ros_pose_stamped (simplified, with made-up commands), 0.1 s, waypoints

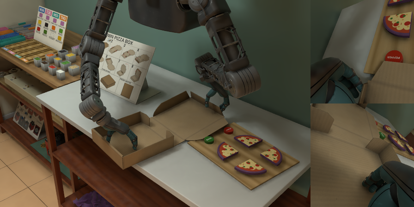R 321 68 877, 2 3 -100, -76 65 1, 96, tips 15 -10 123, 21 104 125, 3 102 125, -13 105 121. L -125 210 935, 11 -21 -97, 58 -78 24, 51, tips 15 -15 124, 20 -82 126, 4 -79 125, -13 -79 122. Base. Camera 1133 1084 1793, -62 -62 -49, -71 71 0
right_pose: {position: {x: 0.3213, y: 0.0684, z: 0.8767}, orientation: {x: -0.416, y: 0.909, z: 0.010, w: 0.015}}
right_gripper: {position: 0.0960}
right_thumb: {thumb_x: 0.0155, thumb_y: -0.0102, thumb_z: 0.1233}
right_index: {index_x: 0.0213, index_y: 0.1041, index_z: 0.1248}
right_middle: {middle_x: 0.0027, middle_y: 0.1019, middle_z: 0.1254}
right_ring: {ring_x: -0.0125, ring_y: 0.1047, ring_z: 0.1214}
left_pose: {position: {x: -0.1249, y: 0.2099, z: 0.9351}, orientation: {x: 0.944, y: 0.307, z: 0.018, w: 0.119}}
left_gripper: {position: 0.0512}
left_thumb: {thumb_x: 0.0149, thumb_y: -0.0146, thumb_z: 0.1239}
left_index: {index_x: 0.0199, index_y: -0.0824, index_z: 0.1255}
left_middle: {middle_x: 0.0039, middle_y: -0.0792, middle_z: 0.1254}
left_ring: {ring_x: -0.0130, ring_y: -0.0793, ring_z: 0.1219}
base: {forward: 0.0000, left: 0.0000, turn_left: 0.000}

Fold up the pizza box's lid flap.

right_pose: {position: {x: 0.3189, y: 0.0633, z: 0.8681}, orientation: {x: -0.419, y: 0.908, z: -0.006, w: 0.009}}
right_gripper: {position: 0.0958}
right_thumb: {thumb_x: 0.0152, thumb_y: -0.0104, thumb_z: 0.1232}
right_index: {index_x: 0.0211, index_y: 0.1029, index_z: 0.1248}
right_middle: {middle_x: 0.0062, middle_y: 0.1029, middle_z: 0.1264}
right_ring: {ring_x: -0.0124, ring_y: 0.1038, ring_z: 0.1219}
left_pose: {position: {x: -0.0955, y: 0.2211, z: 0.9286}, orientation: {x: 0.962, y: 0.206, z: 0.013, w: 0.180}}
left_gripper: {position: 0.0371}
left_thumb: {thumb_x: 0.0149, thumb_y: -0.0145, thumb_z: 0.1239}
left_index: {index_x: 0.0229, index_y: -0.0742, index_z: 0.1246}
left_middle: {middle_x: 0.0039, middle_y: -0.0795, middle_z: 0.1249}
left_ring: {ring_x: -0.0131, ring_y: -0.0791, ring_z: 0.1219}
